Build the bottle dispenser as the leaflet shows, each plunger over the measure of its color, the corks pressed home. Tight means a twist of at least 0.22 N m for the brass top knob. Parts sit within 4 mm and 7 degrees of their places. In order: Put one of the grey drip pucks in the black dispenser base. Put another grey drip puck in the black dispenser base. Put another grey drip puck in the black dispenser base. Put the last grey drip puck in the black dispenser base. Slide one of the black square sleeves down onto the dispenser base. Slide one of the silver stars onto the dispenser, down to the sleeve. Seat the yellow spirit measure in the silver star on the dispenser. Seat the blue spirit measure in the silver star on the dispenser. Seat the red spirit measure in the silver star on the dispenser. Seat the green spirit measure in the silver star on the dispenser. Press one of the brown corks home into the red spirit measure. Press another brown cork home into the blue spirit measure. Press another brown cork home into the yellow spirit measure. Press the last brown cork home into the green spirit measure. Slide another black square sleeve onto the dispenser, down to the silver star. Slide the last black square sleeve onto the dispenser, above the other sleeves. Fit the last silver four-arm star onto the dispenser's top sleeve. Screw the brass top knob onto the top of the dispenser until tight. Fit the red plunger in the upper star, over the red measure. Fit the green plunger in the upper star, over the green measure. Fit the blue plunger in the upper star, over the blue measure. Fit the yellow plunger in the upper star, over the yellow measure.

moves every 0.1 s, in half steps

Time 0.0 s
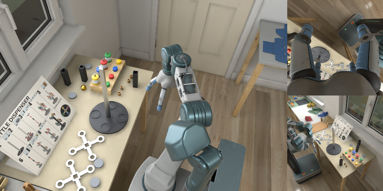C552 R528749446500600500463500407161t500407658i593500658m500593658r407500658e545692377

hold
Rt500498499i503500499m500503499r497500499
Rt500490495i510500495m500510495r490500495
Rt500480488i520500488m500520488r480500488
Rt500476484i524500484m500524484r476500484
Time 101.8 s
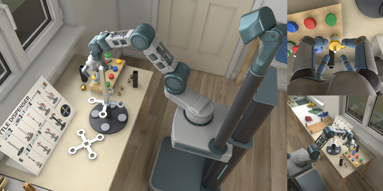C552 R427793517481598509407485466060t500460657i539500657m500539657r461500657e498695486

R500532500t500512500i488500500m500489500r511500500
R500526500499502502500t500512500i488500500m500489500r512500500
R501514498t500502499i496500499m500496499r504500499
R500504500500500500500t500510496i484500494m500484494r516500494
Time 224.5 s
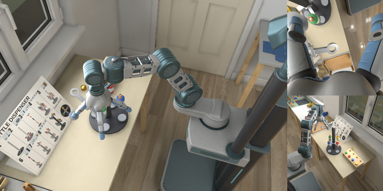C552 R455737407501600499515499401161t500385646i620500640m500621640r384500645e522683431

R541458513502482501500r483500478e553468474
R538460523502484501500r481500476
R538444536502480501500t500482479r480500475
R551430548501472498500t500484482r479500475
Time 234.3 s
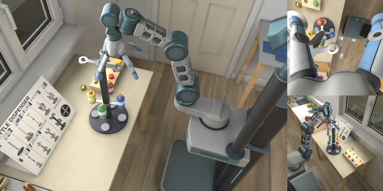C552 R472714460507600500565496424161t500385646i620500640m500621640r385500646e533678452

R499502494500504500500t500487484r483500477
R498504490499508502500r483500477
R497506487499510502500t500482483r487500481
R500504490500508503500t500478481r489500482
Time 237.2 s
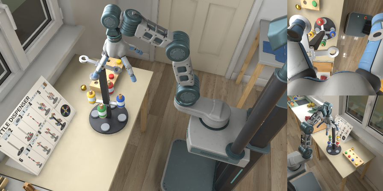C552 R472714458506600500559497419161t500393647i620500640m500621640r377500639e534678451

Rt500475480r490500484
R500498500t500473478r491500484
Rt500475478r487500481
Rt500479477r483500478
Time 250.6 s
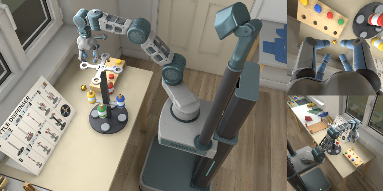C552 R423760517500600500440500420051t500465657i535500658m500535658r465500658e492696497

R447594495500520500500
R451596493500512503500
R458598494500506503500
R463598495
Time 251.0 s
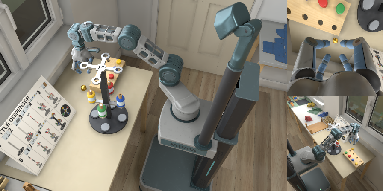C552 R413781516501600499432500427051t500465657i535500658m500535658r465500658e481706497

R465600495e463558501
R470602496502500501500
R478594498
R486582499
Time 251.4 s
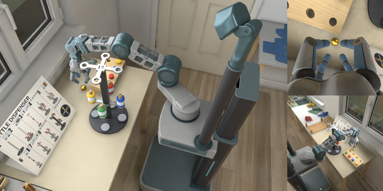C552 R407799515501600500432500427051t500465657i535500658m500535658r465500658e473718497

R493562499
R497544500
R500522500
hold
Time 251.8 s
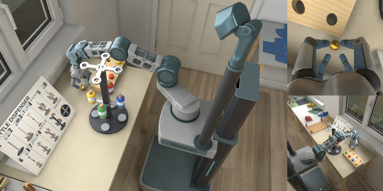C552 R406811514500600500432500427051t500465657i535500658m500535658r465500658e471723497

R500500500
hold
hold
hold
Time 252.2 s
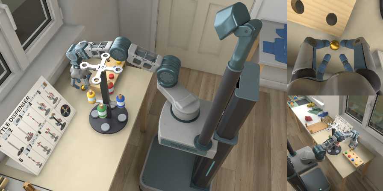C552 R406812514500600500432500427051t500465657i535500658m500535658r465500658e471723496

R502514501
R502530501t500506500i493500500m500494500r506500500
R499536502t500512500i487500500m500488500r512500500
R500532500t500512500m500488500r512500500
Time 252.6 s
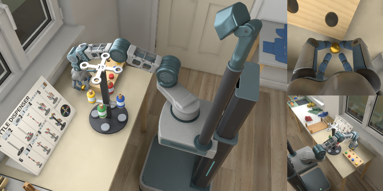C552 R406818515500600500432500427036t500473658i528500658m500528658r472500658e470725497

R500520500t500503499i494500498m500494498r506500498
Rt500510495i483500492m500483492r517500492
Rt500519490i470500483m500471484r529500484
Rt500524487i463500477m500464478r536500478
Ri464500476m500465478r535500477
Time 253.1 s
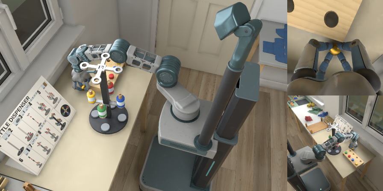C552 R406819515500600500432500427028t500477656i523500657m500523656r477500656e470727497

Rt500518491i471500483m500472484r529500484
Rt500516493i474500486m500475487r525500487
hold
Rr525500486
R500490500
R500468500
R503436500t500517491i472500484m500473485r527500485e514474501
R506408499t500516492i474500485m500475486r526500486e521456499
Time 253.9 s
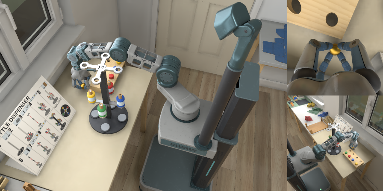C552 R406813515500600500432500427028t500477656i523500657m500523656r477500656e472723497

R509394502t500518490i470500482m500471483r529500483e524448499
R510390500t500521489i467500479m500468480r532500480
R514390499t500523487i464500476m500465477r535500477
R520390498
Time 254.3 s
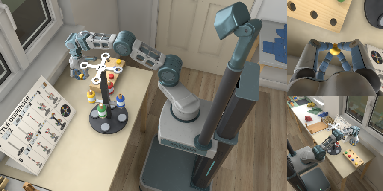C552 R408790515500600500432500427027t500477656i523500657m500523656r477500656e477712496

R523390498
R527392499498496499500
R533394498498494499500
R537394497500492500500e534464500
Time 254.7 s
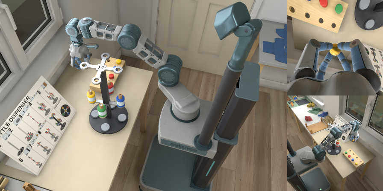C552 R414767514500600500434500425027t500477656i523500657m500523656r477500656e484701495

R541396495500492500500e533464498
R545398496501492498500e533446486
R548400495500492497500e530426460
R553402489500492497500e531432447
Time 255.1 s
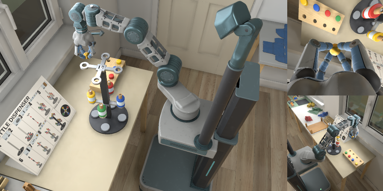C552 R423745514500600500438500422027t500477656i523500657m500523656r477500656e491690492

R561408483500492500500e541450456
R567412482500490500500e550464474
R572414482501490498500
R574420476500490497500
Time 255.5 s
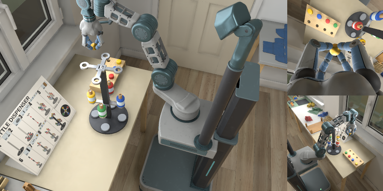C552 R437726510499600500444500417027t500477656i523500657m500523656r477500656e502680485

R576428467500490497500
R578436458498490499500
R577446444498490499500
R571456429498492499500
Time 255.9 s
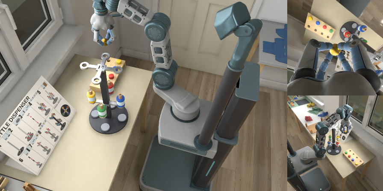C552 R453713501499600500450500414027t500477656i523500657m500523656r477500656e516676479

R553468414500492497500
R528480401500492497500
R500490393498492499500
R477498393498492499500
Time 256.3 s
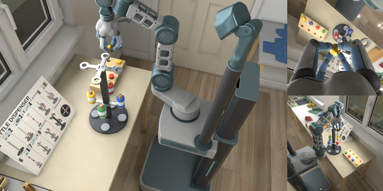C552 R460708484500600500454500411027t500477656i523500657m500523656r477500656e524675472

R465504401498492499500
R461506416500494500500
R465508435500496500500
R476508457
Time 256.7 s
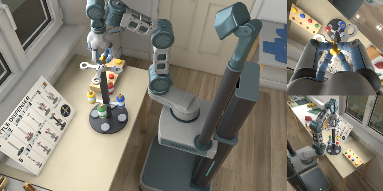C552 R452709463500600501459501409027t500477656i523500657m500523656r477500656e517675467

R485506474497498500500
hold
hold
hold
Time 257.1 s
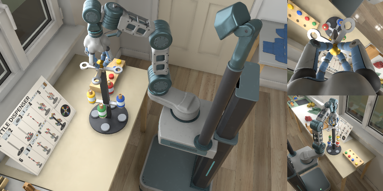C552 R450710460500600500459500409027t500477656i523500657m500523656r477500656e516675466

R502504501
R502508501
R502510501502500501500
R500510500
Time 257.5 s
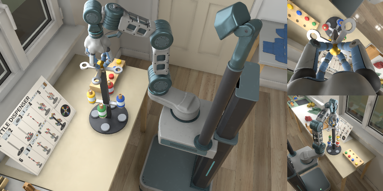C552 R451711460500600500459500409027t500477656i523500657m500523656r477500656e517675466

hold
hold
R500500500500544500500
R500500500500586500500t500522488i464499476m501465477r535499477
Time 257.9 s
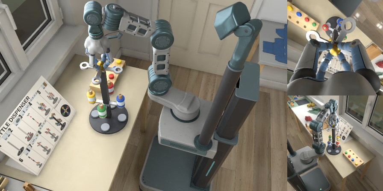C552 R451712460500600500449500414027t500477656i523500656m500523656r477500656e517675465

R500500500500604500500i465499477m501465478r535499478
R500500500500606500500
R500500500500606500500
R500500500500606500500t500521489i465499477m501466478r534499478
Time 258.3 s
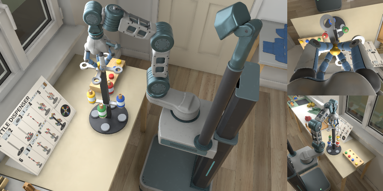C552 R451712460500600500406500465027t500477656i523500656m500523656r477500656e517675461

R500500500500606500500
R500500500500606500500
R500500500500606500500
R500500500500606500500
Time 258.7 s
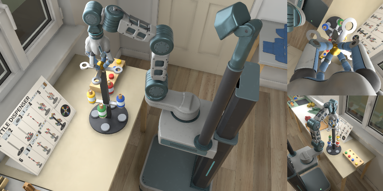C552 R451712460500600500409500541027t500477656i523500657m500523656r477500656e517675457

R500500500500606500500i465499477m501466478r534499478e501500483
R500500500500606500500i465499477m501466478r534499478
R500500500500606500500i465499477m501466478r534499478
R500500500500606500500i465499477m501466478r534499478
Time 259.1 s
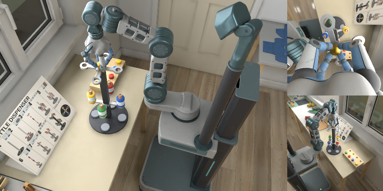C552 R451713460500600500474500597027t500477656i523500656m500523656r477500656e517675452

R500500500500606500500i465499477m501466478r534499478
R500500500500606500500i465499477m501466478r534499478
R500500500502606501500i465499477m501466478r534499478
R500500500502606501500i465499477m501466478r534499478
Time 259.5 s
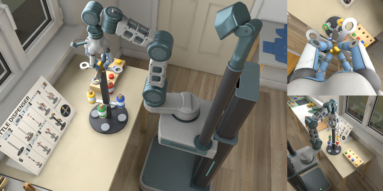C552 R451713460500600500550500587027t500477656i523500656m500523656r477500656e516675447

R500500500500606500500i465499477m501466478r534499478
R500500500500606500500i465498477m501466478r534498478
R500500500500606500500i465498477m501466478r534498478
R500500500500598500500i465498477m501466478r534498478
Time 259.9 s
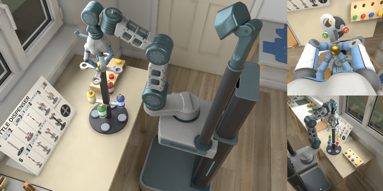C552 R451713460500600500593500536027t500477656i523500657m500523656r477500656e515675442

R500500500500562500500i465498477m501466478r534498478
Ri465498477m501466478r534498478
Ri465498477m501466478r534498478
Ri465498477m501466478r534498478
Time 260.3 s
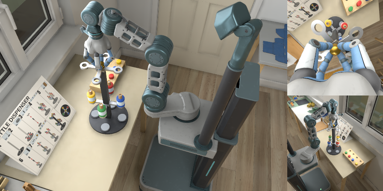C552 R451713460500600500600500499027t500477656i523500656m500523656r477500656e514675440

Ri465498477m501466478r534498478
R500502500t500511495i481499491m501481491r519499491
Rt500501500i499500500m500501500r499500500
Rt500498500i502500500m500502500r498500500
Rt500496500i504500500m500504500r496500500
Rt500496500i504500500m500504500r496500500
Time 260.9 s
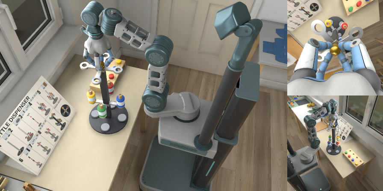C552 R451713460500600500600500500034t500474656i526500657m500526657r474500657e514675440

Ri503500500
Rt500498500i503500500m500503500r497500500
Rt500497500i503500500m500503500r497500500
Ri503500500
Rt500497501m500502501r498500501
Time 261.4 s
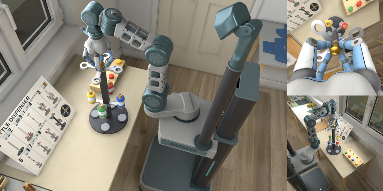C552 R451713460500600500600500500042t500469656i531500657m500531657r469500657e514675440

hold
hold
R500500500500478500500i501500500m500501500r499500500
R500500500500436500500
R502500501500406500500
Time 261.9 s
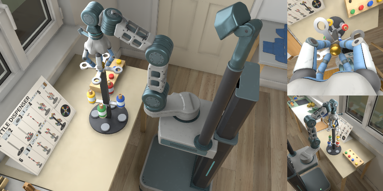C552 R451713460500600500598500521045t500468657i532500657m500532657r468500658e515675441

R502500501500396500500
R500500500500396500500e508502528
R500500500500396500500
R502500501500394500500
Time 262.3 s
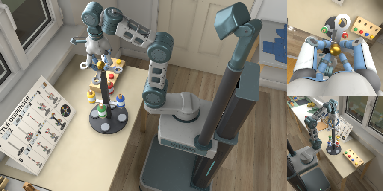C552 R451713460500600501556499583045t500468657i532500657m500532657r468500657e516675446

R500498500499394502500
R500500500498396499500
R499500502498396499500
R500500500500396500500
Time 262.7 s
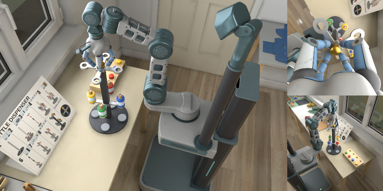C552 R451713460500600500482500598045t500468657i532500657m500532657r468500657e517675451

R500500500500396500500
R500500500500394500500
R499500502498394499500
R500500500498396499500
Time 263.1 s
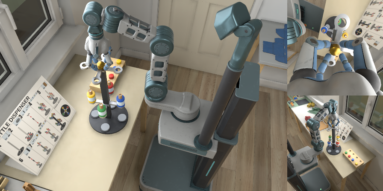C552 R451713460500600500418500557045t500468657i532500657m500532657r468500657e517675456

R500500500500396500500
R500500500500396500500
R500500500500396500500
R500500500500394500500
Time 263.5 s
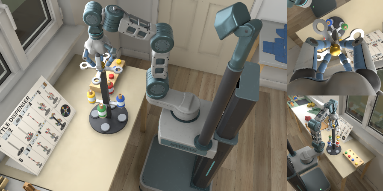C552 R451713460500600500401500484045t500468657i532500657m500532657r468500657e518675461

R500500500500394500500
R500500500500396500500
R500500500500396500500
R500500500500394500500
